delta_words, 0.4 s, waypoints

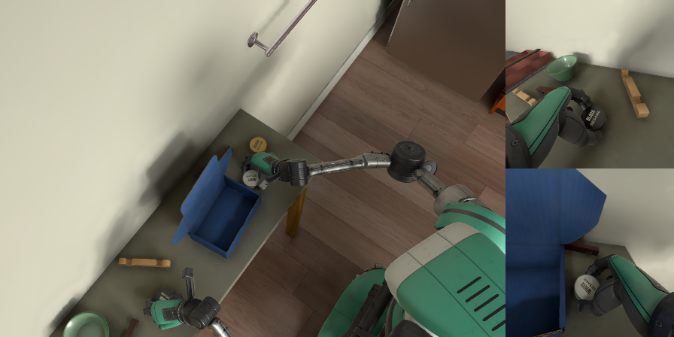R -42 1439 560, -34 93 -16, -51 -5 86, 50, tips 15 13 125, 24 78 126, 6 78 126, -10 40 66, -21 39 60. L -286 1437 192, -15 92 36, 96 5 27, 50, tips 15 -15 125, 24 -80 125, 6 -80 125, -10 -40 66, -22 -39 60. Base. Camera 1456, -3 92 38, 100 3 0

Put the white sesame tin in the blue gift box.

R up 2 close 17t501523496i499488498m500490497r500500497l501500497 L up 2 close 18t501475495i499515498m500511497r500500495l501500495 B500500500
